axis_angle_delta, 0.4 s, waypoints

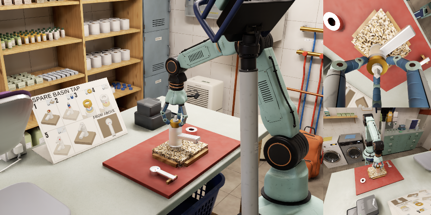R 432 157 162, 0 0 -100, -62 78 0, 49, tips 0 -32 145, 28 16 145, -29 16 145. Base. Camera -744 886 773, 81 -45 -37, -48 -87 1

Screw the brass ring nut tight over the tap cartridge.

position: 0.0 0.0 0.0; rotation: 0.00 0.00 1.00 41.6; gripper: 3.4; thumb: 0.0 1.0 -0.2; index: -1.2 -0.7 -0.4; middle: 1.4 -0.7 -0.5
base: 0.0 0.0 0.0
